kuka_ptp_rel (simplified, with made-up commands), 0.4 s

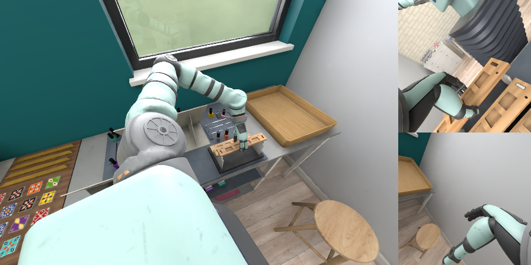R joints 118 73 -75 99 -120 103 -158, 495 -200 558, 0 0 -100, 100 0 0, 81, tips 13 -10 103, 18 89 104, 3 90 105. L joints 61 83 -83 103 146 -62 -78, 375 296 151, 3 -1 -100, 24 97 0, 35, tips 16 -15 105, 17 -64 106, 2 -63 106. Torso joints 303. Base. Head 60 48. Camera 68 69 668, 28 58 -76, 86 -50 -6

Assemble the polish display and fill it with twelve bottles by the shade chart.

R: PTP_REL {A1 -0.06, A2 -0.09, A3 -0.03, A4 -0.16, A5 0.00, A6 -0.06, A7 -0.06}
L: PTP_REL {A1 -0.08, A2 -0.43, A3 0.02, A4 -0.34, A5 0.10, A6 -0.36, A7 -0.29}
L: GRIP(21.0)
